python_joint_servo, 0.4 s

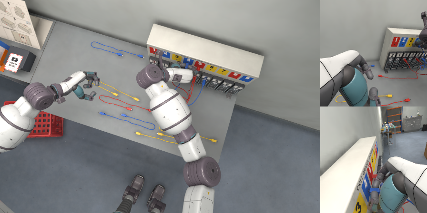R joints 66 -5 -62 64 -5 -109 147, 838 100 249, 66 0 -76, 0 -100 0, 0, tips 25 42 133, 28 70 136, 9 56 79. L joints -11 70 15 114 82 -48 39, 551 433 267, 7 -60 -80, -98 -20 6, 13, tips 24 -34 134, 26 -82 135, 9 -54 93. Torso joints 566. Base. Camera 463 57 1286, 14 7 -99, 43 -90 -1
right.servo_j([1.157, -0.084, -1.083, 1.124, -0.094, -1.907, 2.568])
right.gripper.move(0.000)
right.move_thumb(0.025, 0.042, 0.133)
right.move_index(0.028, 0.070, 0.136)
right.move_middle(0.009, 0.056, 0.079)
left.servo_j([-0.188, 1.224, 0.256, 1.998, 1.430, -0.832, 0.687])
left.gripper.move(0.013)
left.move_thumb(0.024, -0.034, 0.134)
left.move_index(0.026, -0.082, 0.135)
left.move_middle(0.009, -0.054, 0.093)
torso.move(0.566)
base.move(0.000, 0.000, 0.000)

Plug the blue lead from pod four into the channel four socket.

right.servo_j([1.199, -0.082, -1.135, 1.076, -0.020, -1.878, 2.604])
right.move_thumb(0.031, 0.070, 0.117)
right.move_index(0.033, 0.044, 0.117)
left.servo_j([-0.182, 1.226, 0.246, 1.995, 1.430, -0.830, 0.688])
left.move_thumb(0.024, -0.034, 0.133)
left.move_index(0.026, -0.081, 0.135)
left.move_middle(0.009, -0.054, 0.092)
